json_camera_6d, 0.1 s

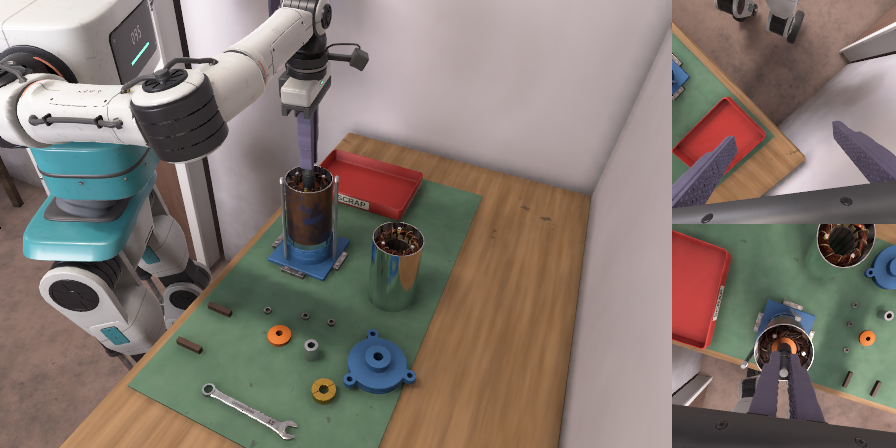R -50 -119 895, -2 76 65, -26 63 -73, 12. L -109 -412 1141, -3 76 65, -50 -57 65, 128. Base. Camera 737, 2 -76 -65
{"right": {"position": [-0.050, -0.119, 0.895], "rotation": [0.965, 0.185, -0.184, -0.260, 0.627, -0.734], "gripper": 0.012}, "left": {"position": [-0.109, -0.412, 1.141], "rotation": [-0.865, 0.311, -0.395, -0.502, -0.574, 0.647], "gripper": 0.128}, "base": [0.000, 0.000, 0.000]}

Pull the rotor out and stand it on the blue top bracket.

{"right": {"position": [-0.050, -0.122, 0.893], "rotation": [0.965, 0.185, -0.184, -0.260, 0.628, -0.734], "gripper": 0.000}, "left": {"position": [-0.109, -0.411, 1.141], "rotation": [-0.865, 0.311, -0.395, -0.502, -0.574, 0.647], "gripper": 0.128}, "base": [0.000, 0.000, 0.000]}
